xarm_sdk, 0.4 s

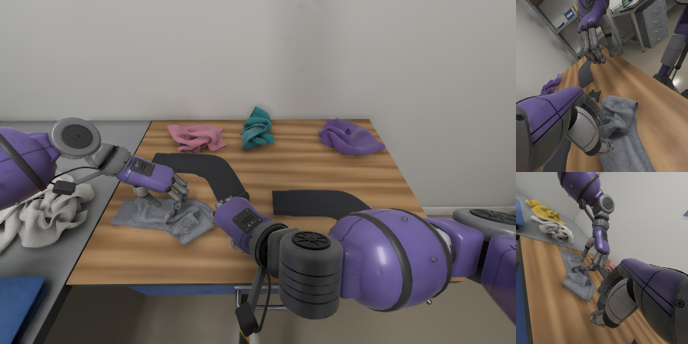R 341 58 904, 24 20 -95, 72 62 31, 35, tips 15 22 125, 21 71 125, 4 71 125, -13 72 121. L 434 224 862, 0 0 -100, -1 100 0, 34, tips 15 -22 125, 21 -71 125, 4 -71 125, -13 -72 122. Base. Head 0 50. Camera 166 0 1302, 64 0 -77, 0 -100 0
right.set_servo_cartesian([341.1, 58.5, 903.9, 161.7, 0.1, 130.8])
right.set_gripper_position(306)
right.move_thumb(15.4, 21.7, 124.8)
right.move_index(20.8, 71.1, 125.1)
right.move_middle(4.0, 71.4, 125.2)
right.move_ring(-12.6, 71.5, 121.5)
left.set_servo_cartesian([434.4, 224.3, 862.3, 180.0, 0.1, -179.2])
left.set_gripper_position(300)
left.move_thumb(15.3, -22.2, 124.7)
left.move_index(21.1, -71.2, 125.3)
left.move_middle(3.9, -71.0, 125.0)
left.move_ring(-12.8, -71.7, 121.9)
base.move(0.0, 0.0, 0.0)
head.move(-0.1, 49.9)

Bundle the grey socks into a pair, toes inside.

right.set_servo_cartesian([341.1, 58.5, 903.8, 161.8, 0.1, 130.8])
right.set_gripper_position(308)
right.move_thumb(15.3, 21.5, 124.6)
right.move_middle(4.0, 71.3, 125.1)
right.move_ring(-12.6, 71.6, 121.4)
left.set_servo_cartesian([438.9, 245.2, 892.3, 179.9, 0.1, -178.2])
left.set_gripper_position(304)
left.move_thumb(15.3, -22.3, 124.7)
left.move_index(21.2, -71.7, 125.7)
left.move_middle(3.9, -71.1, 124.8)
left.move_ring(-12.8, -71.8, 121.9)
base.move(-0.3, 0.2, 0.0)
head.move(-0.1, 49.8)
